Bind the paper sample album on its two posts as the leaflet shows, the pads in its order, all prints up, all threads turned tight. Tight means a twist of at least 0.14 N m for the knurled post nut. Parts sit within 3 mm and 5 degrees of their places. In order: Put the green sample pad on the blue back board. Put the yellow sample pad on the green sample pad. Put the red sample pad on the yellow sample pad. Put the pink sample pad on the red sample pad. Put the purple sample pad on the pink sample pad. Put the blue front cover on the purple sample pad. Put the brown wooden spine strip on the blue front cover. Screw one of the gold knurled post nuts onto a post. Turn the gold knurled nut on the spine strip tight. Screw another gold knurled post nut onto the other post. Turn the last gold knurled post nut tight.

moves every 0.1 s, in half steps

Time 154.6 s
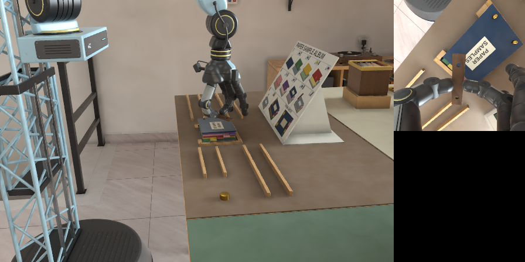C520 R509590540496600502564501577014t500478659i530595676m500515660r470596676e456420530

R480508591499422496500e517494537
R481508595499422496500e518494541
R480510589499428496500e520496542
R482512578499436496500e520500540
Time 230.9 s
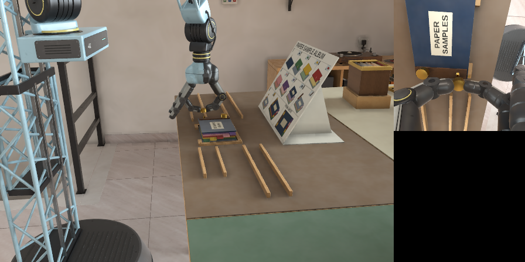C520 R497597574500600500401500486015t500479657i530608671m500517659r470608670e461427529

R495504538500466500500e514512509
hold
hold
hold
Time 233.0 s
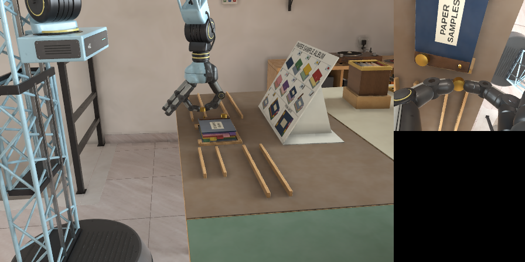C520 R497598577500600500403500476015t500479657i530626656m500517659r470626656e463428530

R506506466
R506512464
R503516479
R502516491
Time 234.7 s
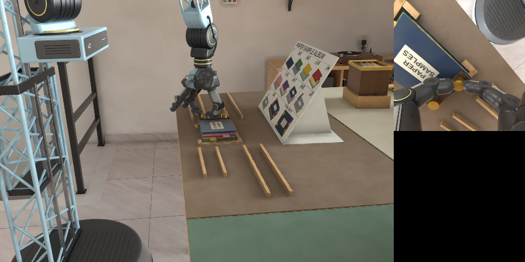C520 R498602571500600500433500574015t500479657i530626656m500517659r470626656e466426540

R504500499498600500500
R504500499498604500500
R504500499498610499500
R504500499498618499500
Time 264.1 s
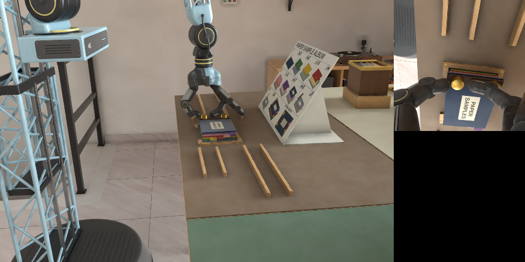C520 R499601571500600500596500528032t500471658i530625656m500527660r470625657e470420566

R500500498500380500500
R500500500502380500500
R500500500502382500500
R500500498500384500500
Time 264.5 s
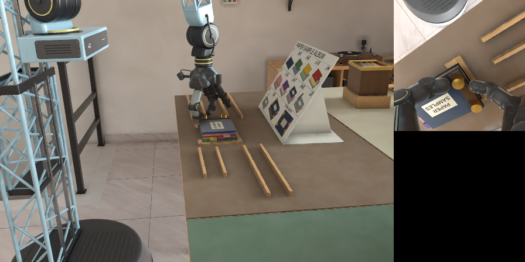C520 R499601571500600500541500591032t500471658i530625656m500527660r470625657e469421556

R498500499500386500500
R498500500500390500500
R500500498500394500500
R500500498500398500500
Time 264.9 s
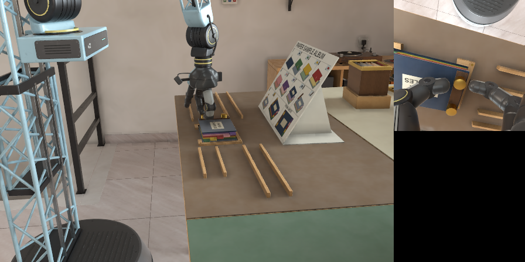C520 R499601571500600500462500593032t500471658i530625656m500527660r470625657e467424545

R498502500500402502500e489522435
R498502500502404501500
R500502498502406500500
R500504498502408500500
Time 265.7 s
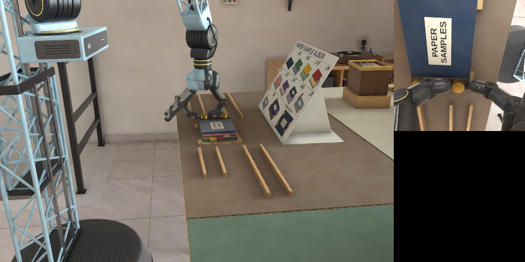C520 R498602570500600500401500485031t500473657i530625656m500527660r470625657e463432525

R503504505500478500500
hold
R502502501t500497501
Rt500500501m500498500
R502500501t500504501m500495500
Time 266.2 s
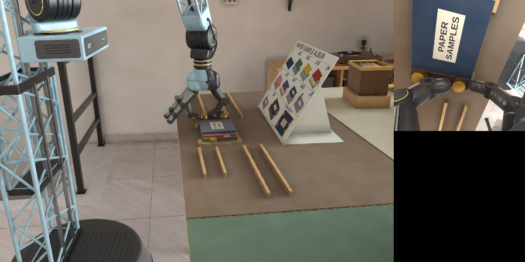C520 R498602570501600500403501474030t500473657i530625656m500526660r470625657e464432525

R501498504m500495500
R501498504t500504500m500499499
Rt500503500
Rt500503500m500500499
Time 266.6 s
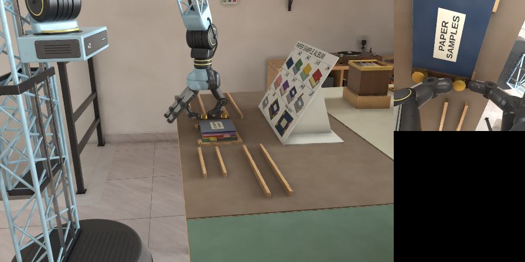C520 R498602571500600500403500475026t500477658i530625656m500526661r470625657e464432525

hold
Rt500503500
Rt500498500i500499501m500499500
Rt500502498i500496503m500492497r500498502
Rt500508495i500493506m500483492r500495505
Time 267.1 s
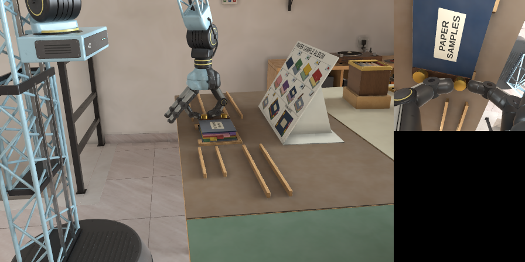C520 R499602571500600500403500475020t500479658i530623659m500521659r470624657e464432525

Rt500514491i500493506m500476486r500491507
Rt500514491i500492506m500479487r500491507
Ri500507494m500480488r500506494
hold
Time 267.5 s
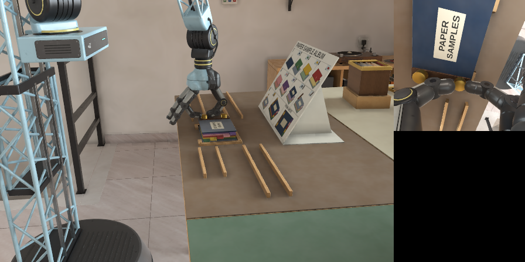C520 R499602571500600500403500475015t500481656i530621660m500519657r470620661e464433525

hold
Rm500479488
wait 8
R498496500
hold
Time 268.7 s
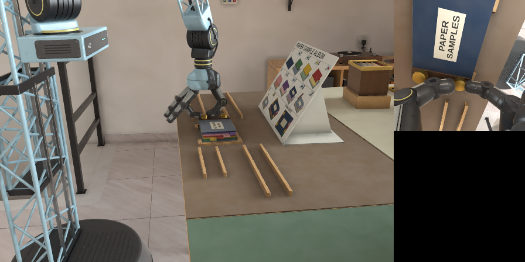C520 R498602571500600500403500475015t500481656i530626656m500519657r470626655e464433525

hold
hold
R500498500500536500500
R500498500500572500500e503488522
R500498502500590500500
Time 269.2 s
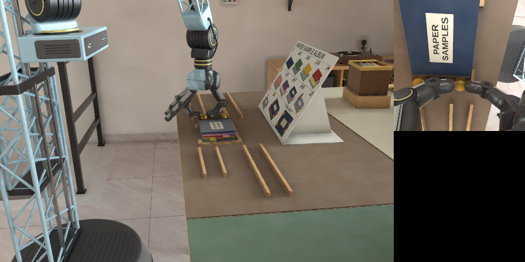C520 R498602571500600500400500499015t500481656i530626656m500519657r470626655e464431527

R500498500500590500500
R500498500500590500500e507482539
R500498500498592500500
R502498500498594500500e509482545
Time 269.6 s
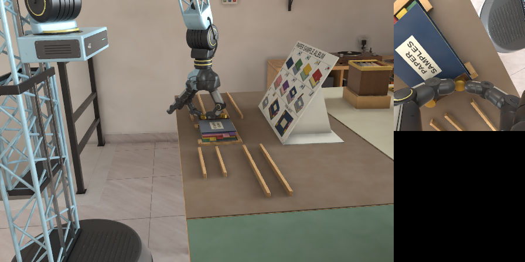C520 R498602571500600501420499560015t500481656i530626656m500519657r470626655e466428535

R502498500498596500500
R500498500500598500500
R500498500500600498500e507480556
R500498500498606500500
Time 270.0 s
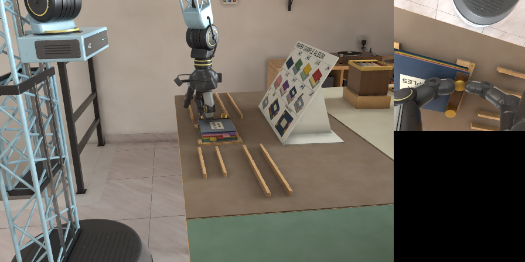C520 R498602571500600501478499598015t500481656i530626656m500519657r470626655e468424545

R500498500498610500500
R500498500498616500500
R500498500498618500500
R498498500498620500500
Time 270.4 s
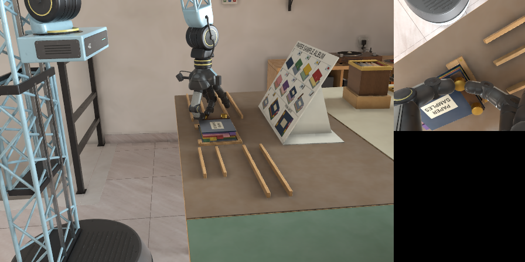C520 R498602571500600500557500582015t500481656i530626656m500519657r470626655e470422557

R498498500500620500500
R499498502500620500500
R498500500498620500500
R499500502498620500500
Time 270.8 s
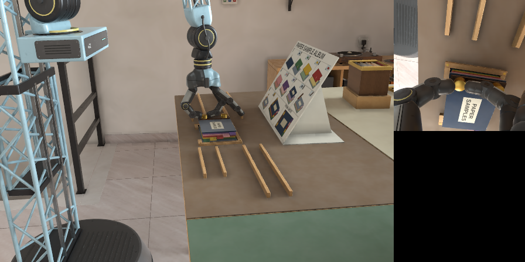C520 R498602571500600500600500509015t500481656i530626656m500519657r470626655e471421566

R499498502498620500500
R499498502500620500500
R499498502500620500500
R499498502500620500500
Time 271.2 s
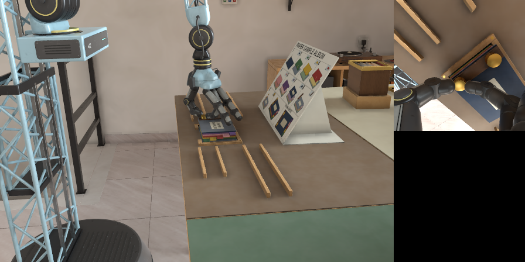C520 R498602571500600500571500429015t500481656i530626656m500519657r470626655e472420573

R499498502500620500500
R499498502500620500500
R500500502500620500500
R500498502500620500500
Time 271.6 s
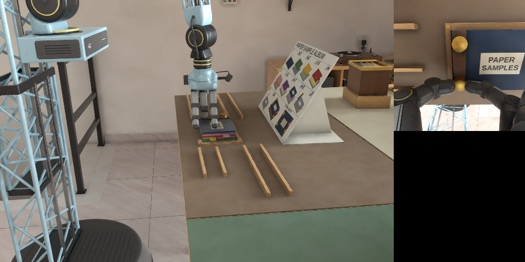C520 R498602571500600500492500400015t500481656i530626656m500519657r470626655e472421580

R500498502500620500500e501502541
R500500502500622500500e502504543
R500498502500622500500
R500498502500620500500e503508555
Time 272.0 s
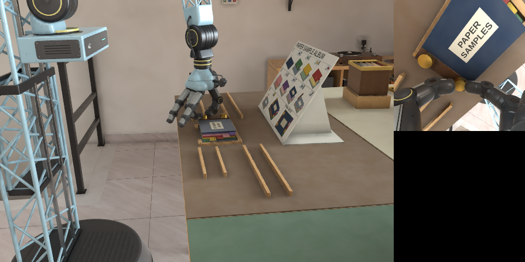C520 R498602571500600500418500443015t500481656i530626656m500519658r470626655e473422588

R500500502500620500500e502510561
R500500502500616500500e503514563
R500498500500612500500
R500498500500592500500
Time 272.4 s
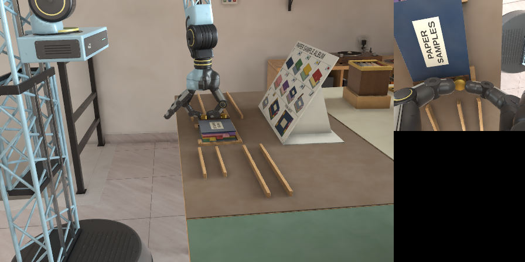C520 R498602571500600501403500522015t500481656i530626656m500519658r470626655e473424601

R500500498498552500500
hold
hold
hold
hold
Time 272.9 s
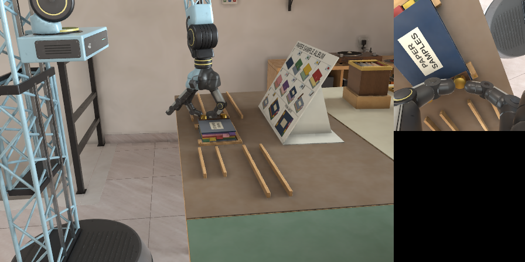C520 R499602572500600500410500544015t500481656i530626656m500519657r470626655e473426606

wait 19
Rt500510494m500483491
Rt500504498m500493497
Rt500499500m500499500
Rm500501500
Rt500499500
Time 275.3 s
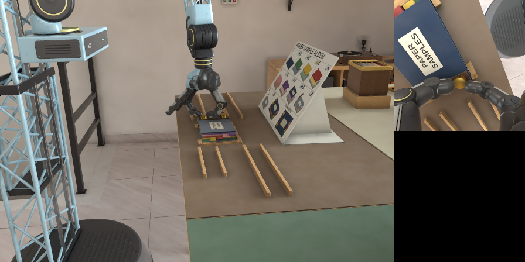C520 R498602571500600500410500544018t500479656i530626656m500520658r470626655e473426606

Rt500499500m500501500
Rt500497500m500502500
Rt500493500m500506500
Rt500491501i500499501m500507501r500499501
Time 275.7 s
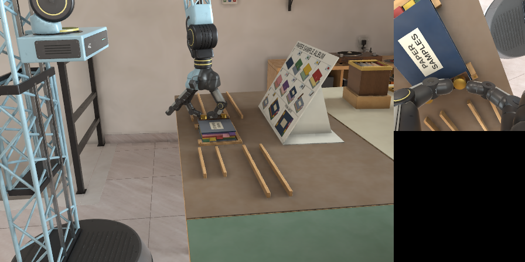C520 R498602571500600500410500544023t500476656i530626656m500523658r470626655e474426606

Rt500494501m500505501
Rt500498501m500501501
Rt500500501m500500501
R500500500500496500500r500500501
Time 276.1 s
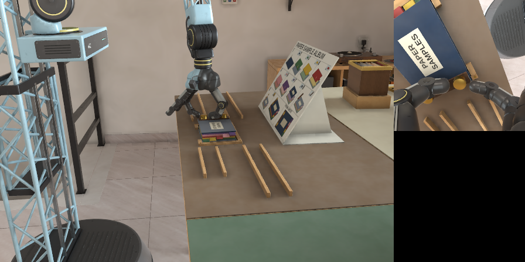C520 R498602571500600500410500543033t500471657i530625656m500527659r470625656e474426606

R500500498500470500500
R497500497500438500500
R497500497502418501500
R497500497502418501500
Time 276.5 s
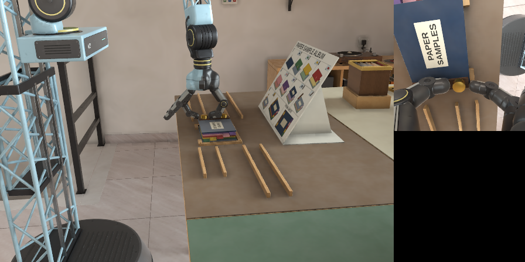C520 R498602570500600500400500501032t500472657i530625657m500527660r470625657e474424599

R500500500500444500500
R503502503
Rt500497501
R503502503500500502500
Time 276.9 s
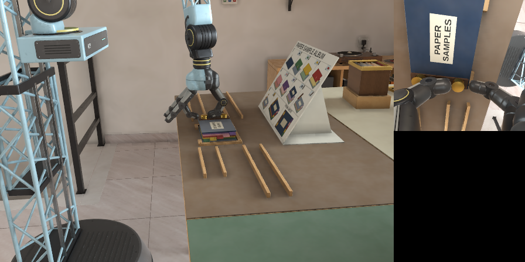C520 R498602570501600500401501484030t500474657i530625657m500527660r470625657e473422594

hold
Rt500496501
Rt500499501
R501500506t500503501m500496501
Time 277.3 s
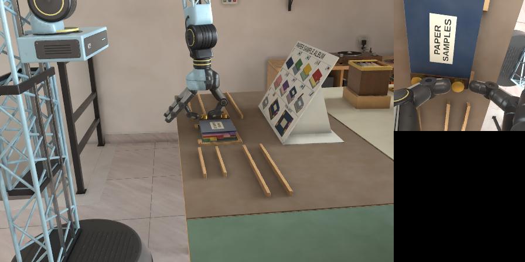C520 R498602570500600500401500484030t500474657i530625657m500527660r470625657e473423594

R502500508t500504501
R501500506m500495500
Rt500503500m500495500
Rt500503500m500495500
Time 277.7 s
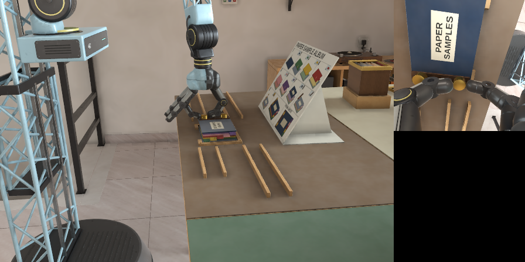C520 R498602571500600500401500484021t500477658i530625657m500521660r470625657e473423596

Rm500495500
Rt500498500m500498500
Rt500504497i500498502m500491495r500498502
Rt500511493i500494505m500481489r500495505
Rt500517490i500491508m500474483r500492507
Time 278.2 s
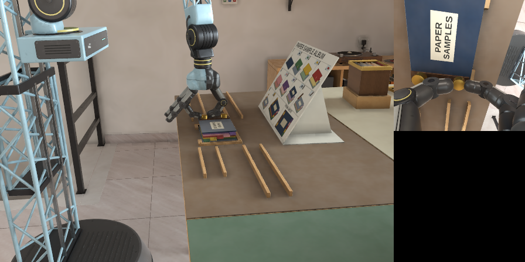C520 R498602571500600500401500484016t500478657i530623659m500518659r470623658e473423596

Ri500492507m500476485r500492507
Rt500516491i500492506m500474484r500492506
Ri500507494r500507494
Ri500506495r500508493
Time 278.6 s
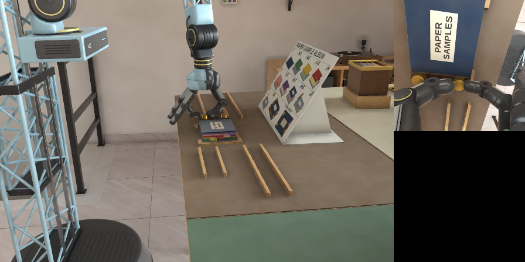C520 R498602571500600500401500484015t500479657i530613667m500517659r470616665e473423596

Ri500506495r500510492
Ri500506495r500505495
Ri500507494
Rr500503497
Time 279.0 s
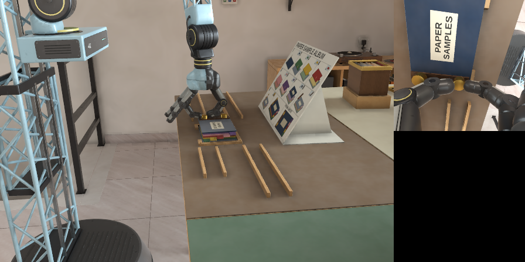C520 R498602571500600500401500484015t500479657i530624658m500517659r470623658e473423597

hold
hold
hold
hold
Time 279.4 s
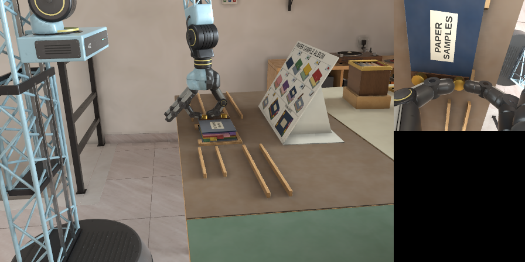C520 R498602571500600500401500484015t500479657i530626656m500517659r470625656e473423597

R500498500500534500500e499500506
R500500500500568498500
R502500500500584498500
R502500500500580500500
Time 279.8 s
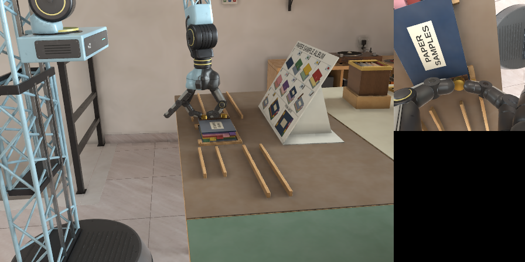C520 R498602571500600500404500529015t500479657i530626656m500517659r470625656e473424600

R502500501500552500500
hold
hold
R500500500500500500500
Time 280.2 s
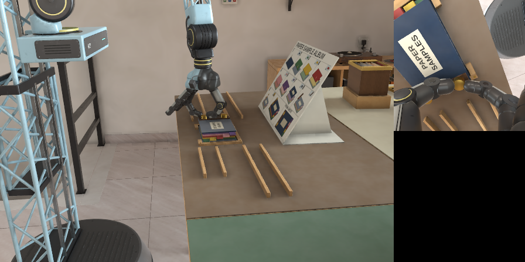C520 R498602571500600500410500543015t500479657i530626656m500518659r470625656e474425604

Rt500512494m500479489r500502498
Rt500504498m500492497r500501499
Rt500499500i500501500m500499500r500501500
Rm500501500
Rt500499500
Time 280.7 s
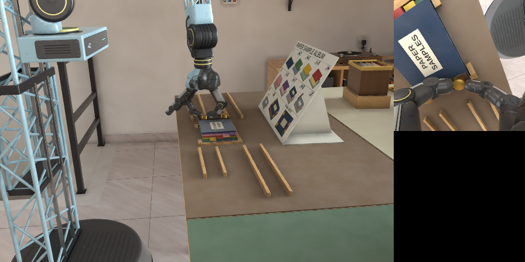C520 R498602571500600500410500543019t500478657i530625656m500519660r470625656e473425604

Rm500500499r500500501
Rt500497499m500502499r500501500
Rt500492501i500500501m500507499r500499501
Rt500490502m500509500
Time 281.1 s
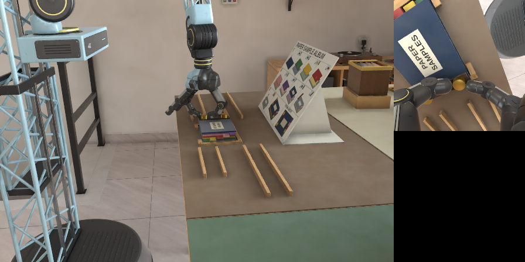C520 R498602571500600500410500543027t500473657i530626656m500523659r470625657e474425604

Rt500494501i500499501m500506500
Rt500498500
Rt500501500
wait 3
Rm500500501
hold
hold
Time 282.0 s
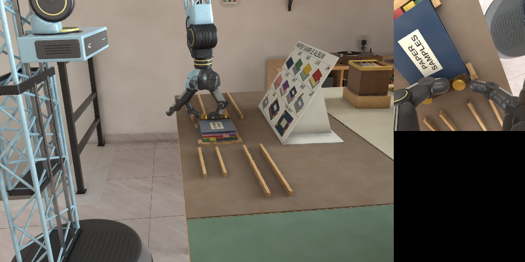C520 R498602571500600500410500543034t500470658i530624658m500528660r470625657e474425604

R500478500t500496500m500503500
R500454500t500493500m500507500
R492428500t500490505m500510505
R482412500t500490509m500510509
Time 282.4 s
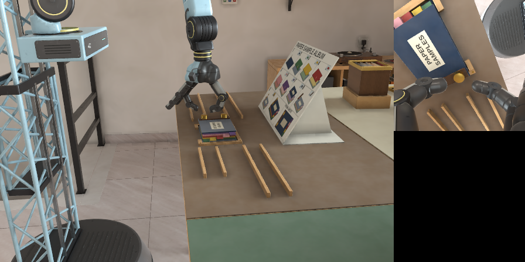C520 R498594571500600500410500543046t500465659i530624658m500534662r470625657e468419608

R473404498
R467404500
R471424501t500498502
R480450501t500498501
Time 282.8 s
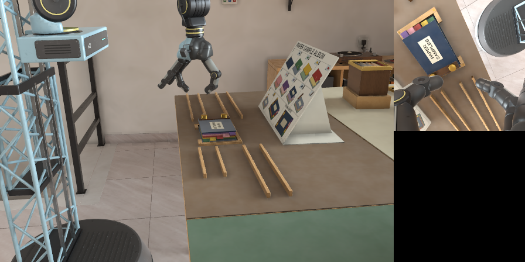C520 R492575571501600500410500543060t500457668i530624658m500541669r470625657e452406613

R491476498t500500499
hold
hold
hold
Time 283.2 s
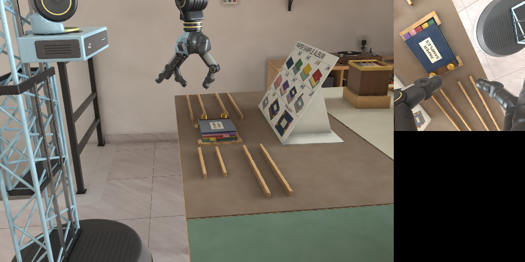C520 R491572571500600500410500543060t500457667i530624658m500541669r470625657e449404614

hold
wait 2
R500502500
hold
hold
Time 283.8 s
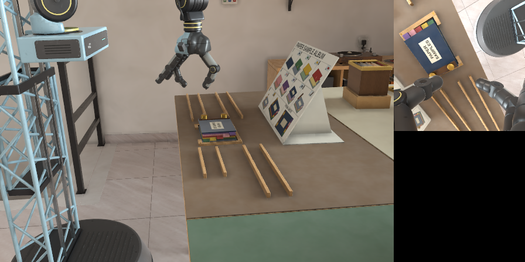C520 R491573571500600500410500543060t500458667i530624658m500541669r470625657e449404614

hold
hold
hold
hold
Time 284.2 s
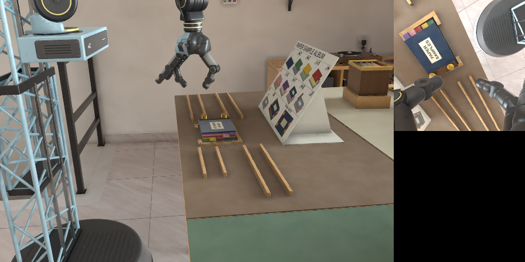C520 R491573571500600500410500543060t500458667i530624658m500541669r470625657e449404614

hold
hold
